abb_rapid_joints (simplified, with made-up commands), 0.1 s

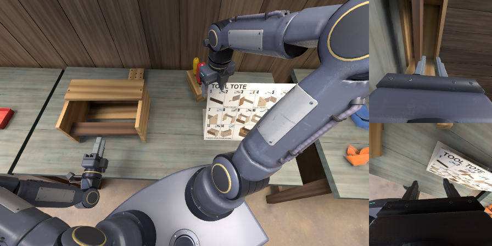R joints 8 5 -3 113 -22 60 0, 361 -321 316, -1 0 -100, 0 -100 0, 66. L joints 35 75 1 122 -60 -89 57, 455 153 139, 89 -46 0, 0 0 100, 25. Torso joints 590. Base. Head -27 61. Camera 31 -30 826, 43 -22 -87, -46 -89 0
T_ROB_R: MoveAbsJ [7.7,5.3,-3.4,112.6,-22.5,60.5,0.1], v10, fine, tool0;
T_ROB_R: g_MoveTo 65.8;
T_ROB_L: MoveAbsJ [35.0,74.6,0.7,122.0,-59.5,-88.9,57.2], v10, fine, tool0;
T_ROB_L: g_MoveTo 24.8;
Set_torso [589.9];
Set_base [0.0,0.0,0.0];
Set_head [-27.2,60.7];

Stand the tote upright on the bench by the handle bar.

T_ROB_L: MoveAbsJ [35.5,78.5,0.7,115.8,-59.7,-87.7,59.1], v300, fine, tool0;
T_ROB_L: g_MoveTo 44.4;
Set_base [0.0,-0.1,0.0];
Set_head [-27.2,60.6];
